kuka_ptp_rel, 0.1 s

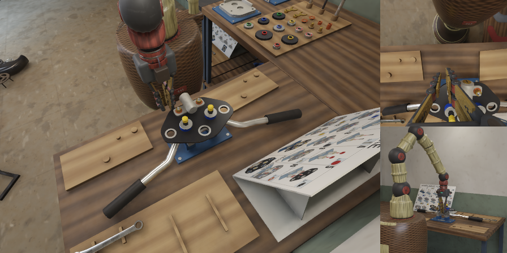R joints 18 -7 38 116 0 34 -20, 393 -116 968, -1 0 -100, -5 100 1, 13. Torso joints 245. Camera 807 -197 1422, -54 20 -82, 43 90 -7

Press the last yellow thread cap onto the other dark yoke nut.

PTP_REL {A1 -0.01, A2 0.12, A3 -0.02, A4 -0.15, A5 0.00, A6 0.05, A7 0.01}
GRIP(13.3)
